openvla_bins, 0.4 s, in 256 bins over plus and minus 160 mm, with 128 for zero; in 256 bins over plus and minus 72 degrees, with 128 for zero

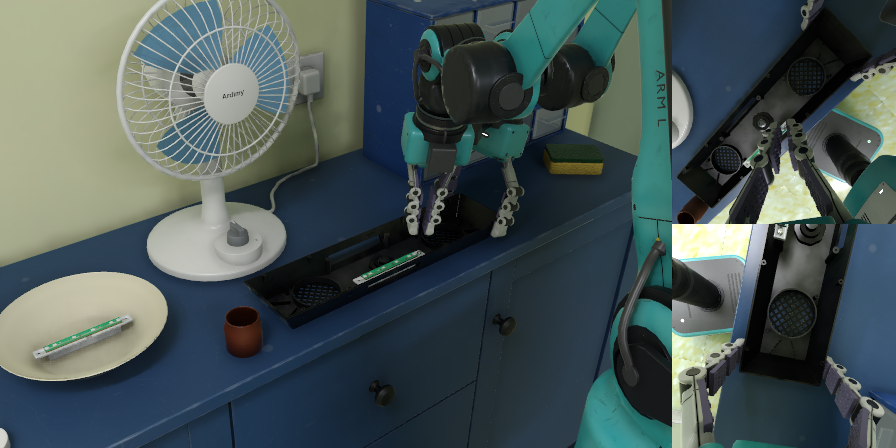R 212 -12 1138, -20 91 37, -61 -41 68, 101. L 120 -5 1012, -7 76 65, 100 1 8, 9. Camera 599, 0 -86 -52

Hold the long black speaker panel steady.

128 128 128 128 128 128 210 128 128 128 128 128 128 21
